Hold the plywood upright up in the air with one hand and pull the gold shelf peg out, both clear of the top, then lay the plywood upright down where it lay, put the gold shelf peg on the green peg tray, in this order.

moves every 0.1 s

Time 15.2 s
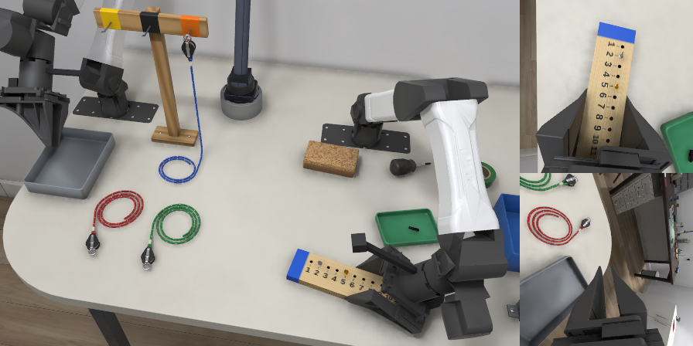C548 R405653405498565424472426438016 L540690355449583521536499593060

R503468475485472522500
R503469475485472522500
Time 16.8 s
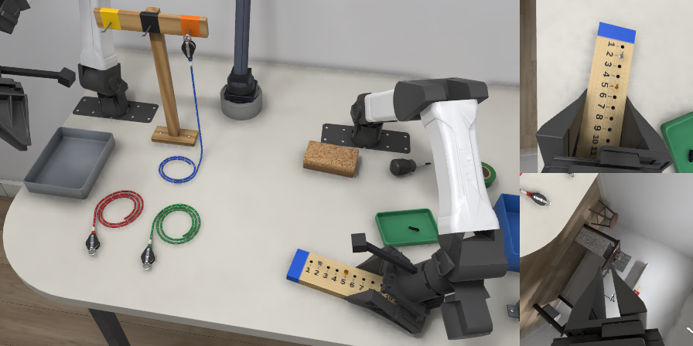C548 R408632383534543416562423486016 L540690355449583521536499593060

R515481487488473519500 L498474498498499501500
R516481488488474519500 L489459502498497501500
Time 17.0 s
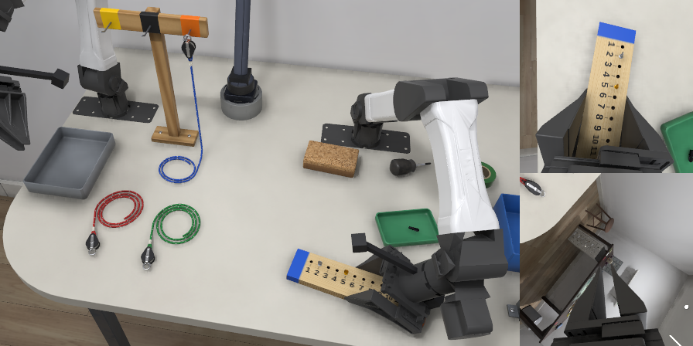C548 R409629381539542418569428496016 L540690355449583521536499593060

R517481489488474519500 L477446506497495500500
R519481491488475519500 L462435507491493500500
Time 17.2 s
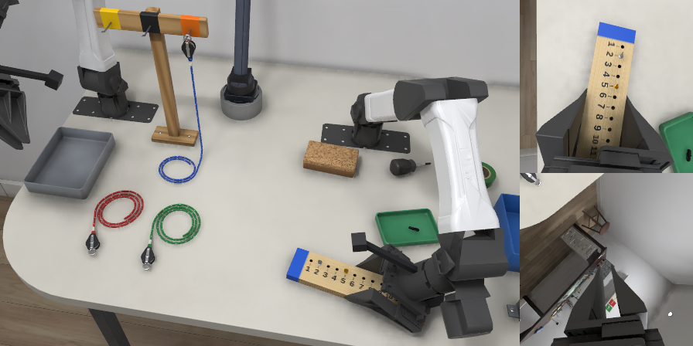C548 R411627379544541420575434507016 L539688355449583521536498593060

R521481492488476519500 L447430508486492501500
R522481494488478521500 L434433515485493502500
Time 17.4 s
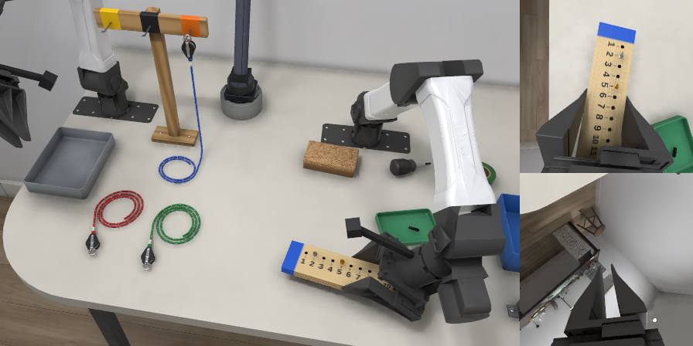C548 R413624377548540422579441518016 L535680357450585516534502594060

R523480496488481523500 L428441517486494504500
R528474503487484525500 L427448519489494506500
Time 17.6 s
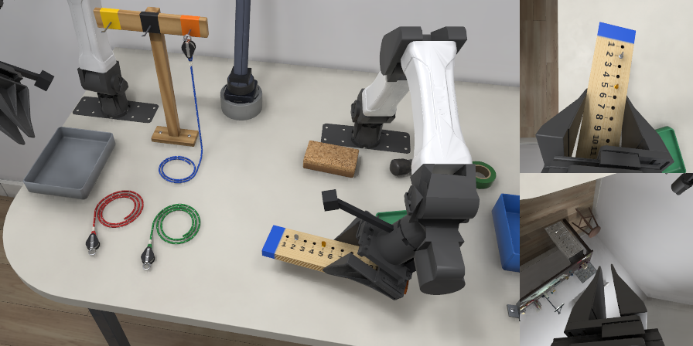C548 R416621376551540424581449528016 L526672360451587510534508594060

R534469511485488527500 L428450521492495508500
R541472519486492529500 L428446521493497510500
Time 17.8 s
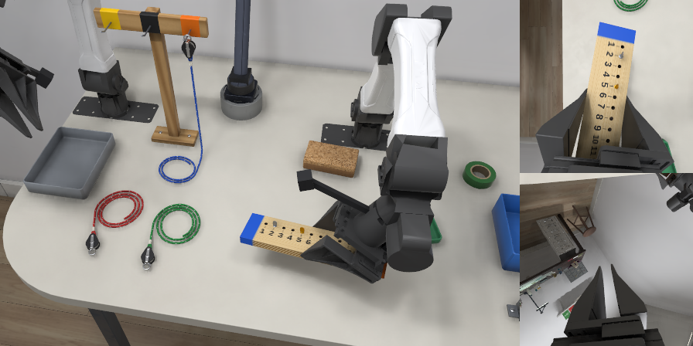C548 R420617376553540426583459537016 L517667363450586507533512594060

R547476529488495530500 L427440520494498511500
R553475538488496531500 L428438523497500512500
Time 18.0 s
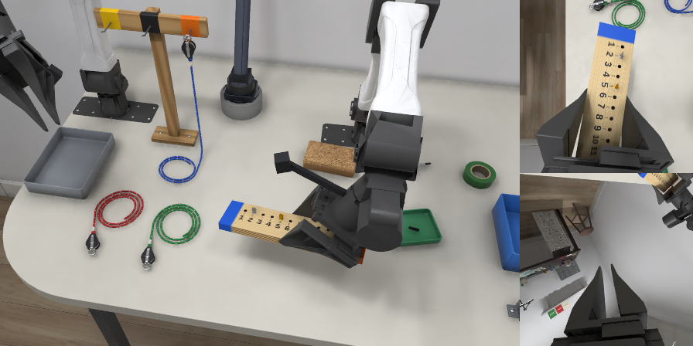C548 R428615379553542427585469544016 L508662366448586505534515593060

R556474543487496531500 L429440527501501512500
R554481540488494530500 L429445527506502512500
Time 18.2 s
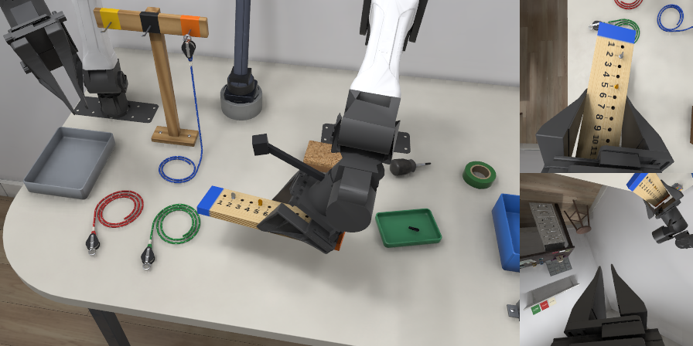C548 R438612384552544427585482550016 L499657370446584505535516592060

R548490535490492529500 L429449526510503512500
R536502523493492526500 L430449527512504512500
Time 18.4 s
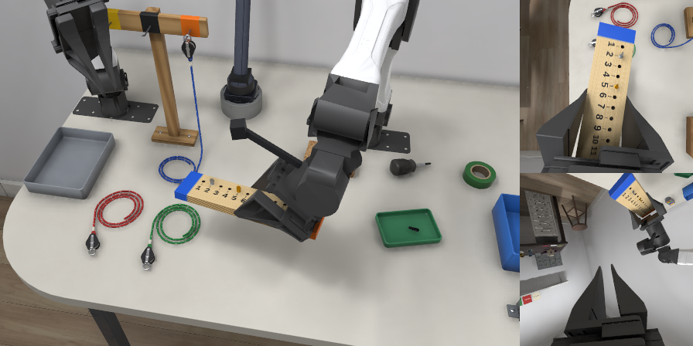C548 R445610389552545427584491554016 L492653372445583507536516592060

R523511512496492524500 L430450527513504511500
R512513504498493520500 L430454526513504510500
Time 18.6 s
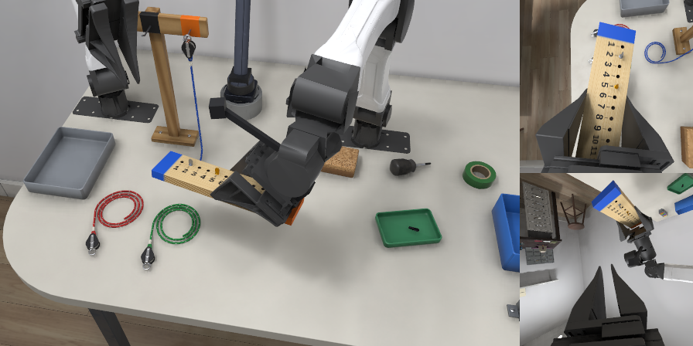C548 R453610393551548429580503560016 L482645376440580510538517591060

R504512499499494517500 L431458526513504508500
R501510497499494515500 L435461525511504507500
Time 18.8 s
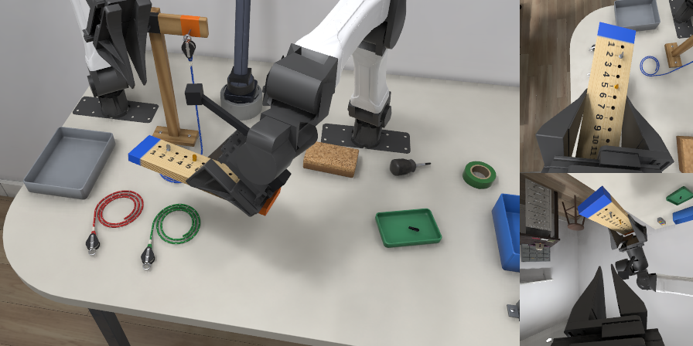C548 R455611393550551430578510562016 L473640379439578515540514590060

R500507499498494513500 L441463523508503507500
R502503501498492510500 L452471519505502505500
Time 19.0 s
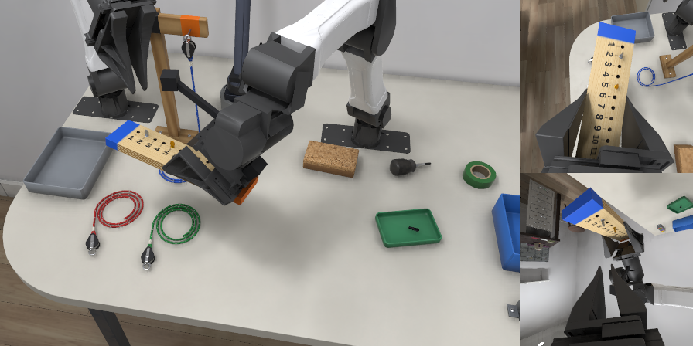C548 R455613393548554431576514564016 L464635382437576518542514590060

R505501502497491508500 L464479514504501503500
R505501501498492506500 L476487509
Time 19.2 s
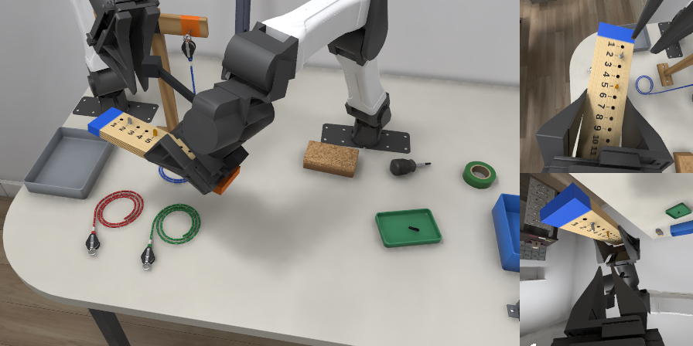C548 R455613393548555432573517566016 L459632384436574519543514589060

R506501501499492505500 L485492504503499501500
R506501501
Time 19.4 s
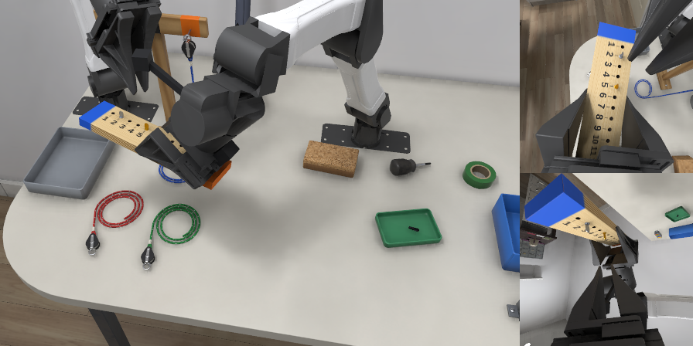C548 R455614393549555432571519567016 L456631385436574519543514589060

hold
hold
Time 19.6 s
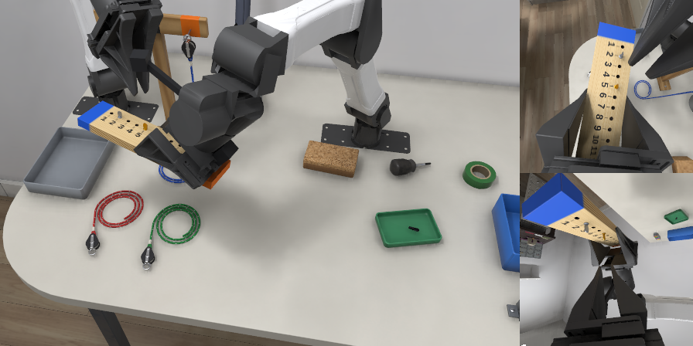C548 R455614393549556433570520568016 L456631385436574520542513590060

hold
hold
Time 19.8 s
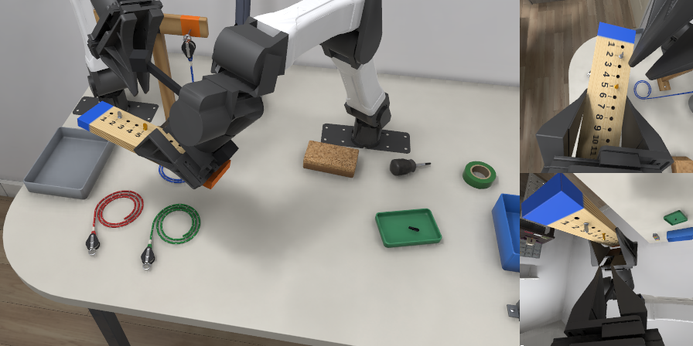C548 R455614393549556433570521569016 L456631385436574520542513590060

R505506498505499498500
R505515494509500496500
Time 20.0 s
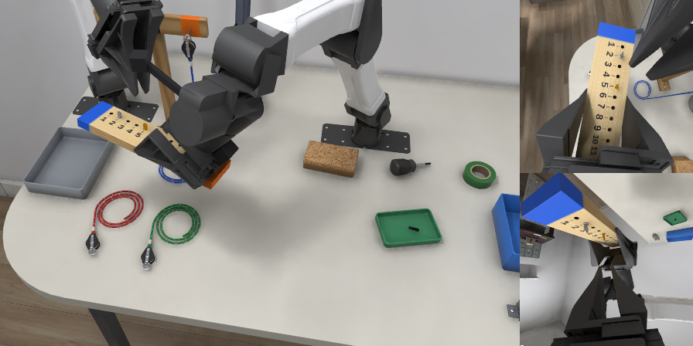C548 R455614393549556434569521569016 L456631385436574520542512590060

R505527488512501495500
R503536484513502495500
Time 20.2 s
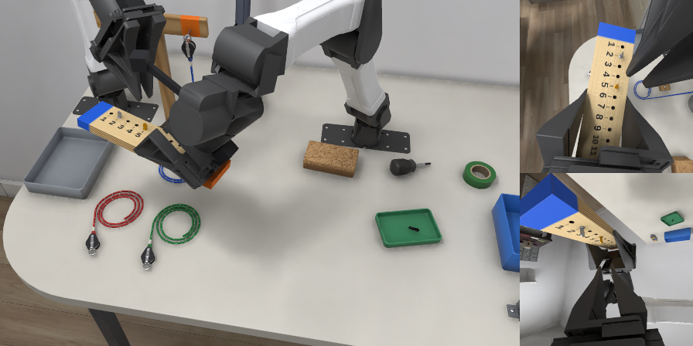C548 R456617392550558436570517570016 L456631385436574520542512590060

R501532486509502496500
R500524492504500496500
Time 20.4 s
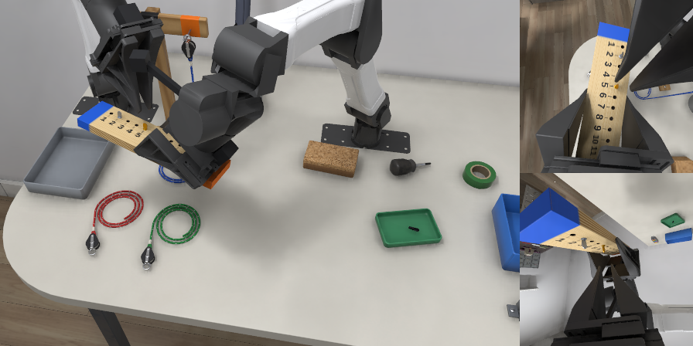C548 R455621390550561438571513569016 L456631385436574520542512590060

R500518497501499497500
R501512499
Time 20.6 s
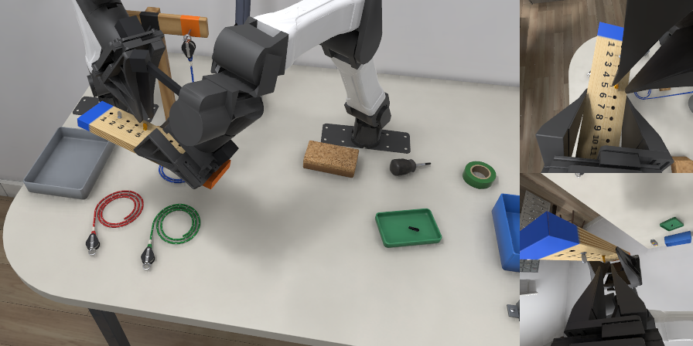C548 R456625390550562440571511570016 L456631385436574520542512590060

R500505499498499498500
hold
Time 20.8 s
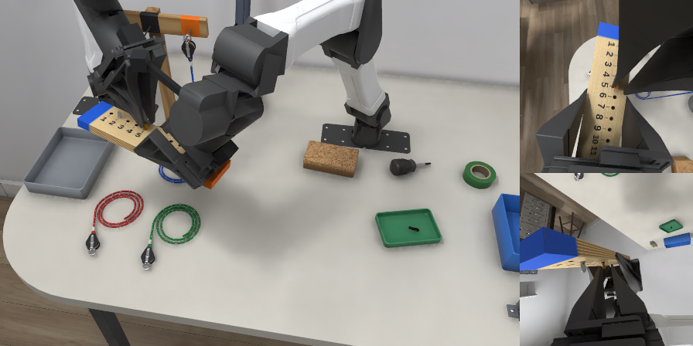C548 R456627390550563440571510570016 L456631385436574520542512590060

hold
hold
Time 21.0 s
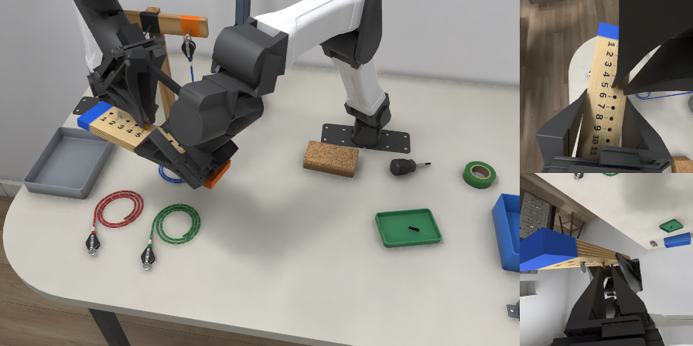C548 R456627389550562440571511570016 L456631385436574520542512590060

R498495498
R497496497496500499500
hold
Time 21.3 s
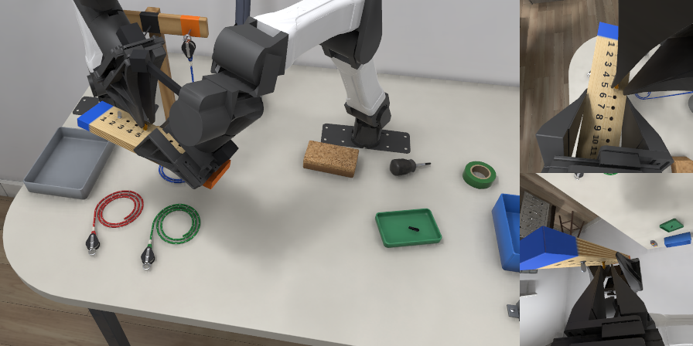C548 R456626389550562440571511570016 L456631385436574520542512590060

R497496497
hold
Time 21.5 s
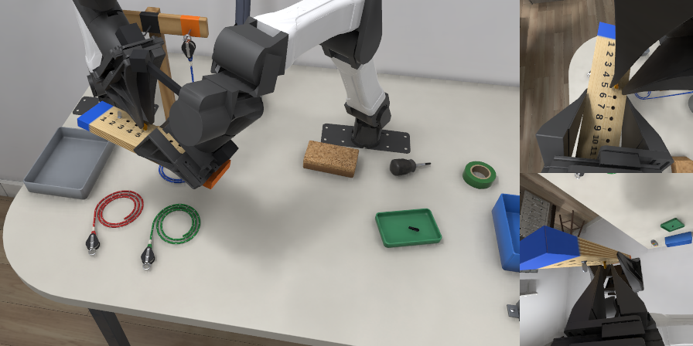C548 R455626389550561439571511570016 L456631385436574520542512590060

hold
hold
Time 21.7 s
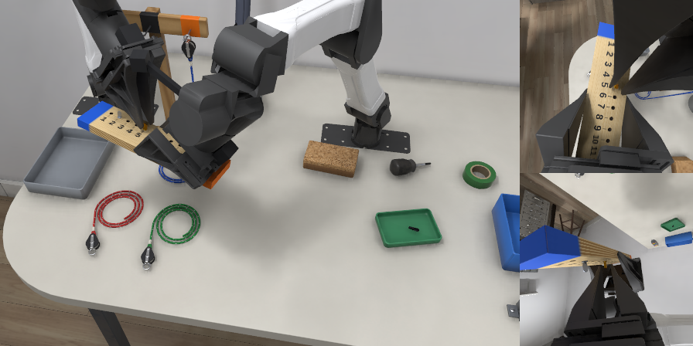C548 R455626389550561439571511570016 L456631385436574520542512590060

R498496500498499500496
hold
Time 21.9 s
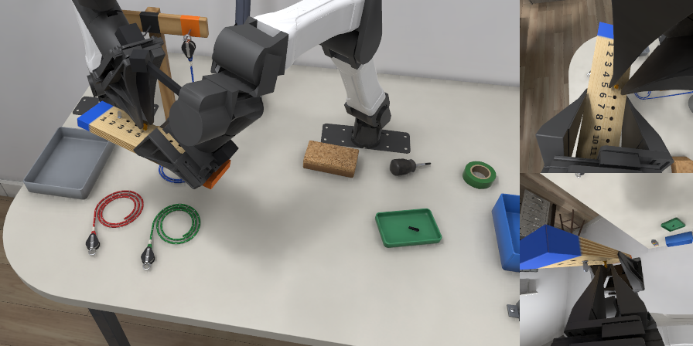C548 R455626389550561439571512570012 L456631385436574520542512590060

R498497500498499500488
hold
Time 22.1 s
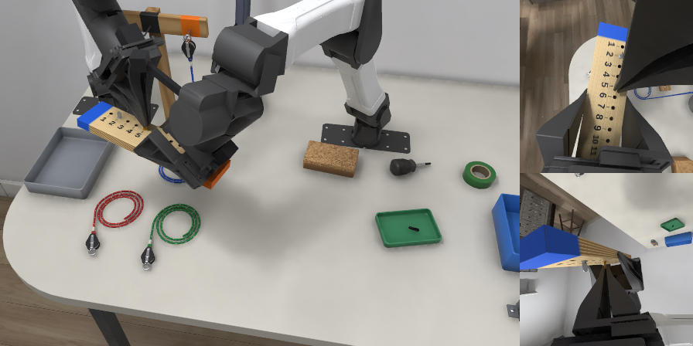C548 R455626389551561439570512570001 L456631385436574520542513590060

L496497501
hold
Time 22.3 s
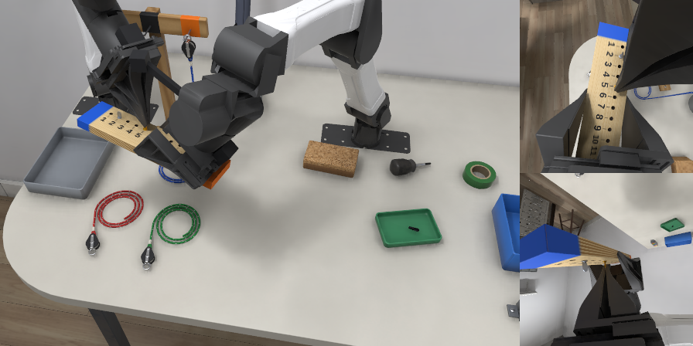C548 R455626389551561439570512570001 L456631385436574520542512590060

hold
R505479497492498495500 L499513495500498495500
R511463495486496491500 L501528489500497490500
R515452495483494489500 L503538485499496487500
R518443495480493487500 L505545483499495484500
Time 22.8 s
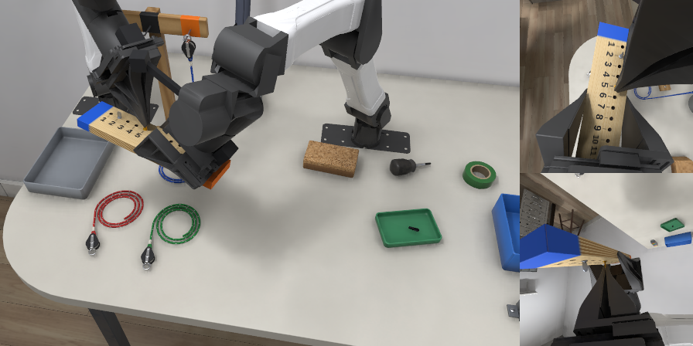C548 R456626389551561439570511570001 L456631385436575519542512590060

R520437495478492486500 L506550481499494482500
R521432495476492485500 L507554480499494481500
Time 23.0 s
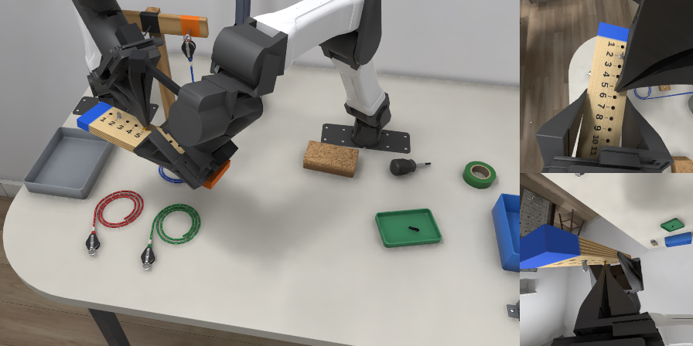C548 R456626389551560439570511570001 L456632385437575519542512590060

R522428495475491484500 L508557479499494480500
R523425495474491484500 L509559479498493479500
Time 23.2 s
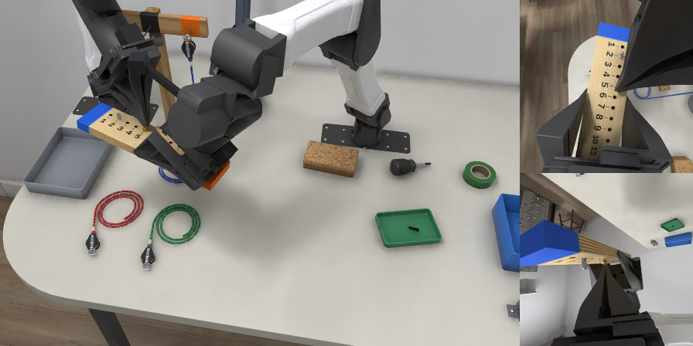C548 R456626389552560439570511570001 L456632384437575520542511590060

L509558479
hold
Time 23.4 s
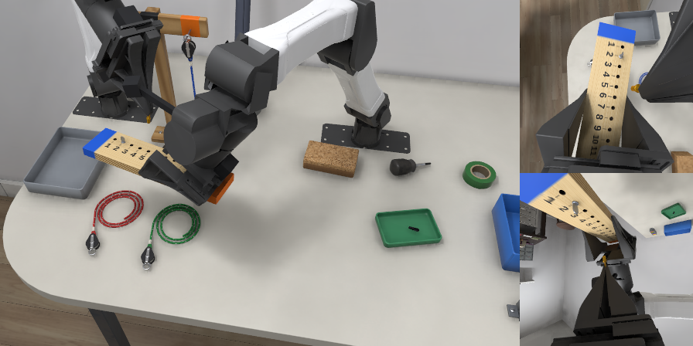C548 R459616388558548434568515572001 L457642381446583516540508591060

R513453500
L503508495499498496500
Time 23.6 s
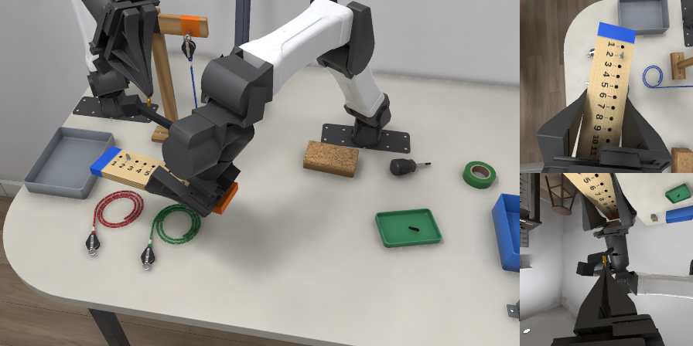C548 R460610387561541432568518572001 L458646380450585515539506592060

R507488501496497497500
hold
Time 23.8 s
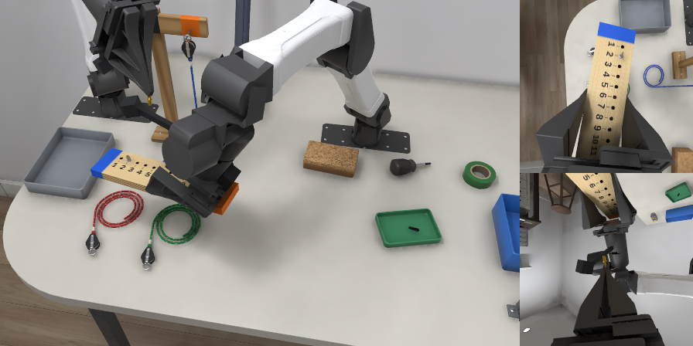C548 R460609387561541432567517572001 L458647379451586515539506592060

hold
L507497497498501502500
R505490501 L517496493496502504500
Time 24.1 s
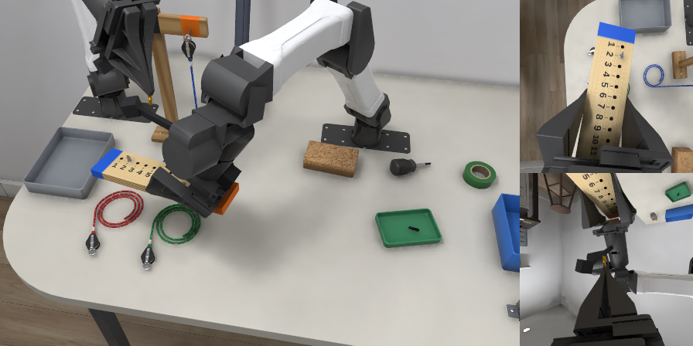C548 R461609387562540432567517572001 L459647379451586515538506592060

L532501487494503504500
R504491502 L547507481493503504500
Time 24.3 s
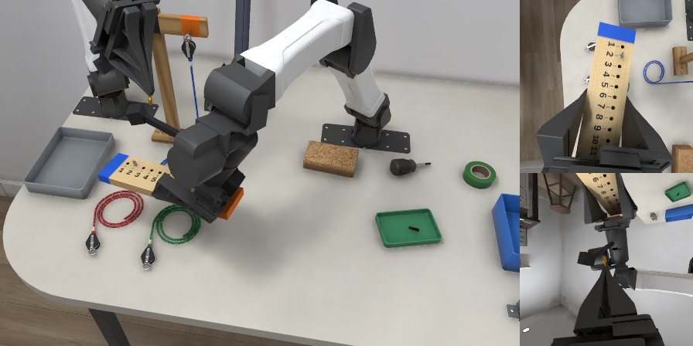C548 R461609387562540432567517572001 L462651379453587516539504592060

R501495505497495501500 L560507476491502505500
R497500508496492505500 L567508475490502505500
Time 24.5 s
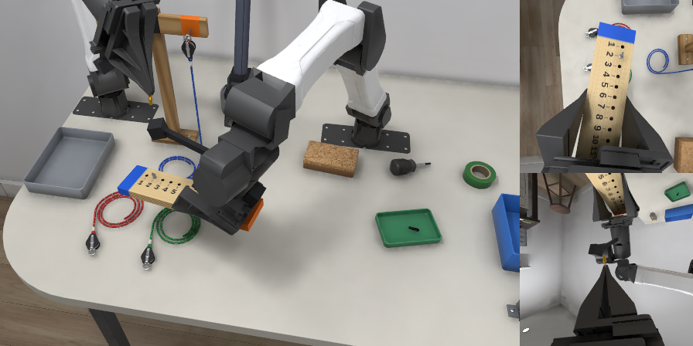C548 R461609387562540433567518572001 L471654375454587515538504592060

R495503510494487509500 L570511478491502505500
R493505512491482513500 L570516482493503505500
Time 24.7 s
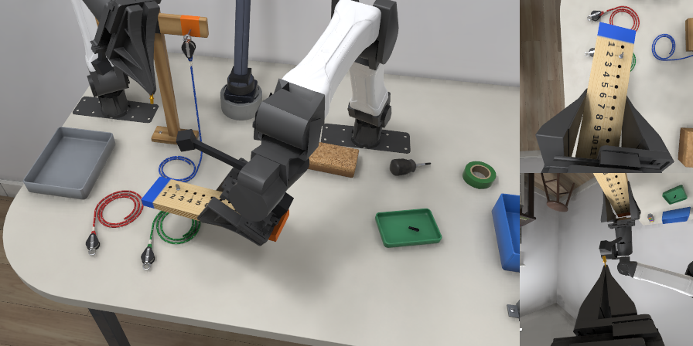C548 R461609387563540434565520574001 L478656372454588513537506593060

R492503513488479516500 L570523484497503504500
R490501512486477517500 L569529486501504504500
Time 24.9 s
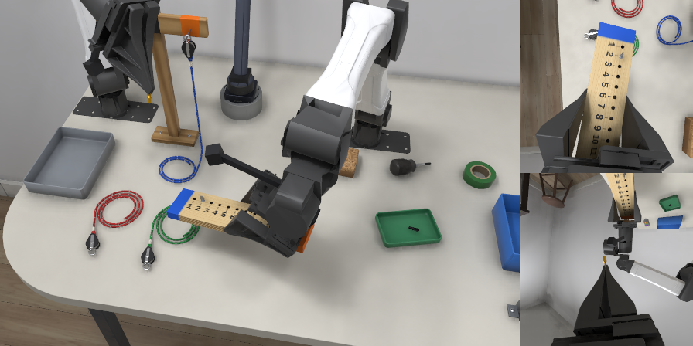C548 R459609388566541437557528577001 L491662369455588513536505593060

R491503511486476518500 L570528487503504505500
R492507508487475519500 L572526488504505507500
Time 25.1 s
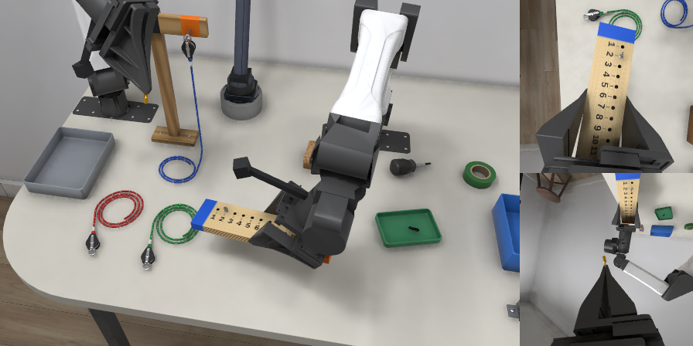C548 R458610389568543440547536580001 L501665366455588512536505593060

R493510506488475519500 L572525486505505507500
R493512505489474519500 L573526486506505507500
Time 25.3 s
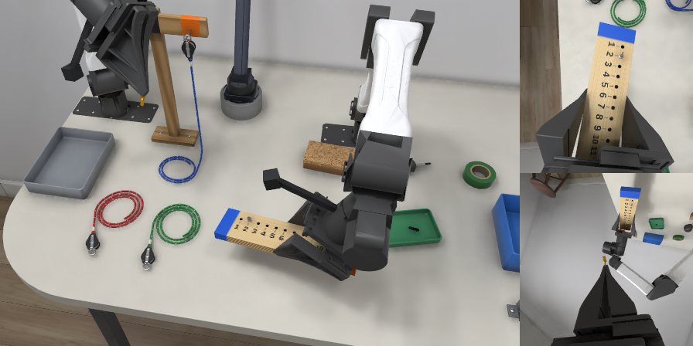C548 R457612390570546445537544582001 L511669363454588513535504593060

R494512504489474518500 L573529486507505507500
R493511504488474518500 L572528483505505506500
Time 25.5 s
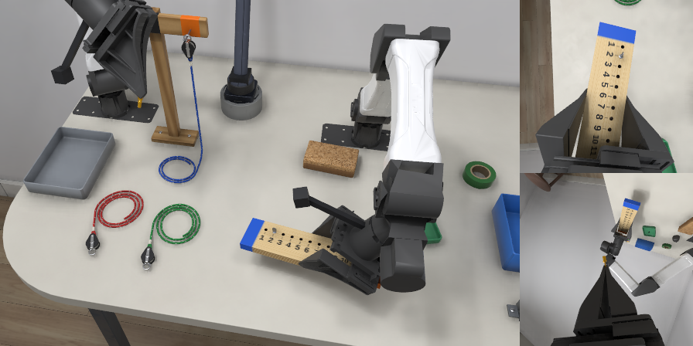C548 R456613390571549449525550583001 L522675361453587518535500594060

R492509506488474518500 L566529480503504506500
R492507508487474518500 L559534481503503505500
